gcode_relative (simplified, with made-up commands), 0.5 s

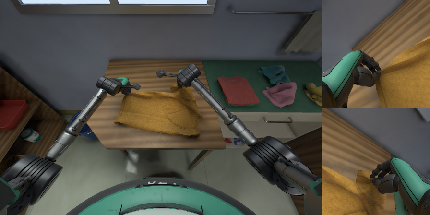R 566 -99 882, 11 -2 -99, 98 -17 11, 0, tips 17 48 120, 26 57 125, 4 55 124, -13 52 122, -28 54 110. L 568 185 829, 11 0 -99, -99 0 -11, 0, tips 16 -45 121, 22 -58 125, 5 -56 123, -13 -52 122, -27 -55 109. Base. Head 0 52. Camera 99 0 1361, 57 0 -82, 0 -100 0

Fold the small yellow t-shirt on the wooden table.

T1 G91 G1 X-36.4 Y6.9 Z29.9 A-0.5 B-3.7 C0.0 S0.0
T2 G91 G1 X-3.1 Y0.9 Z13.0 A0.1 B-3.6 C-1.7 S0.0
T2 M100 (middle) 0.2 0.9 0.0
